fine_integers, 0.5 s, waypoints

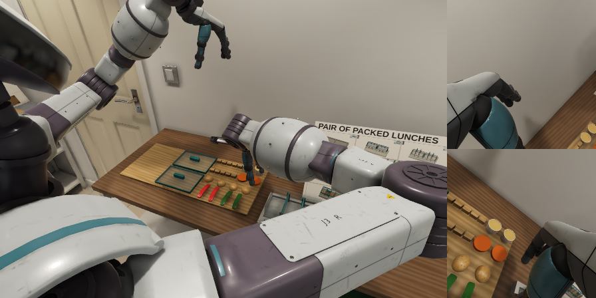R 668 8 118, -4 -16 -99, 98 17 -7, 40, tips 22 15 153, 21 97 155, 9 54 93. L 720 240 488, 0 0 -100, -100 0 0, 119, tips 22 14 152, 30 -130 154, 6 -130 154. Base. Camera 88 -388 716, 59 57 -57, 66 -75 -6
66780,826,11815,19607,23518,-2331,4000,2178,1539,15299,2144,9728,15468,873,5430,9294,71961,23984,48832,-22203,22199,37,11900,2152,1364,15191,2991,-12959,15360,582,-13010,15448,0,0,0

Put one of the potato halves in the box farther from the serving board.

66086,5114,7082,20641,24350,-1126,2299,2167,2805,15296,2209,8797,15472,875,5434,9316,71949,23981,48813,-22206,22202,33,11900,2153,1364,15191,2991,-12959,15360,582,-13010,15449,-6,-19,2
